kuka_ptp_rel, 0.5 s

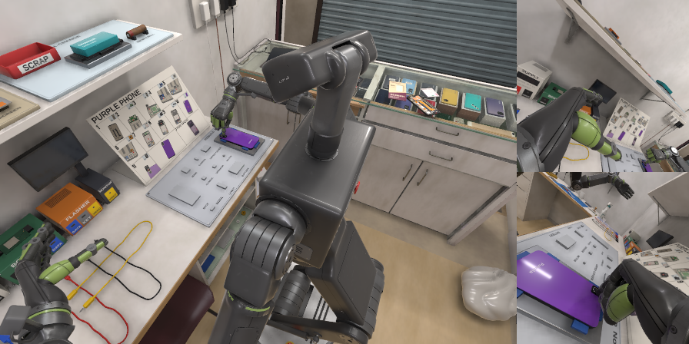R joints 53 46 -42 61 113 -91 -87, 508 -288 39, 0 28 -96, -2 96 28, 0, tips 21 44 80, 17 46 124, 6 43 74, -10 40 66, -22 39 60. L joints -6 47 51 115 109 -68 45, 386 374 309, 29 -94 -18, -95 -28 -11, 96, tips 15 12 123, 21 -106 124, 4 -106 125, -13 -107 122, -28 -104 102. Torso joints 445. Base. Camera -57 413 773, 33 -58 -75, -88 -48 -1

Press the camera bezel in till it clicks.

R: PTP_REL {A1 -0.82, A2 -1.18, A3 -0.12, A4 -2.52, A5 -0.48, A6 0.28, A7 -2.21}
R: SET_index({index_x 0.4, index_y -1.8, index_z -0.6})
L: PTP_REL {A1 0.12, A2 0.15, A3 -0.35, A4 -0.05, A5 -0.14, A6 0.21, A7 0.07}
